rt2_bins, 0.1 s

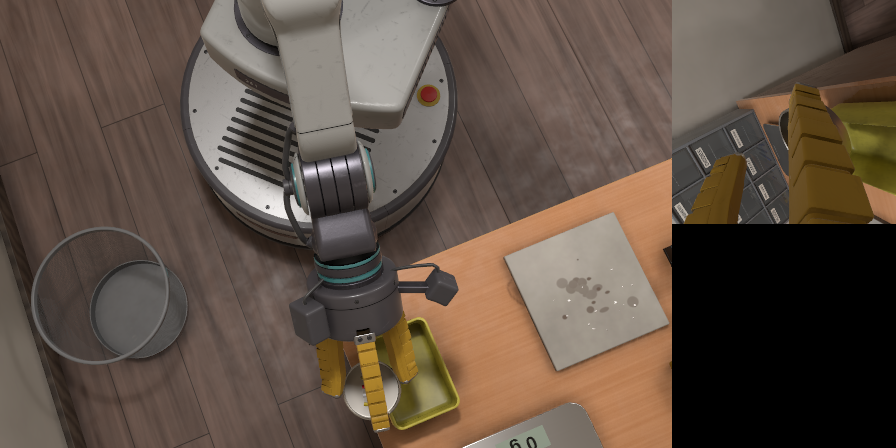R 507 308 873, 67 46 -59, -49 -33 -81, 65. Camera 507 281 1656, -19 -10 -98, -39 92 -2

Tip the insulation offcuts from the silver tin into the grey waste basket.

0 136 110 126 128 128 119 190
